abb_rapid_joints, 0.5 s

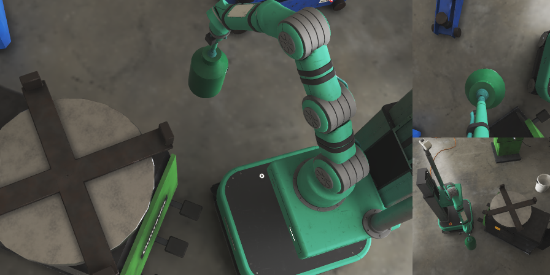R joints 73 41 0 100 -20 36 -95, 209 -585 625, -5 -16 -99, -38 91 -13, 0. Torso joints 378. Camera 659 246 2210, -19 -31 -93, -95 30 10
MoveAbsJ [72.8,41.2,0.2,100.2,-20.1,35.6,-95.2], vmax, fine, tool0;
g_MoveTo 0.0;
Set_torso [378.4];

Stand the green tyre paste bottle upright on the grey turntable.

MoveAbsJ [68.4,31.3,-3.2,102.1,-20.2,48.1,-108.3], vmax, fine, tool0;
